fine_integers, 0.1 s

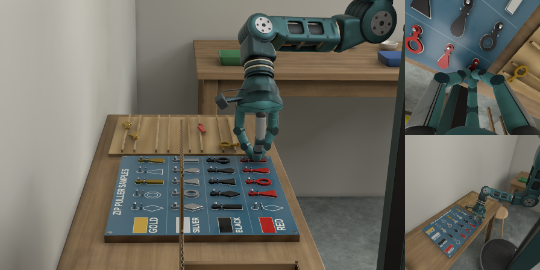R 298 138 832, 1 0 -100, 1 -100 0, 1, tips 0 -13 153, 6 3 153, -6 3 153. Base. Camera 461 1393 1302, -4 -94 -33, -100 4 2
29835,13822,83198,-31379,-116,-88,88,0,-1264,15256,587,339,15297,-589,340,15280,0,0,0

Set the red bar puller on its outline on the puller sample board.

29817,13817,83173,-31386,-121,-81,0,0,-1564,15155,687,439,15197,-689,340,15180,-12,0,-2
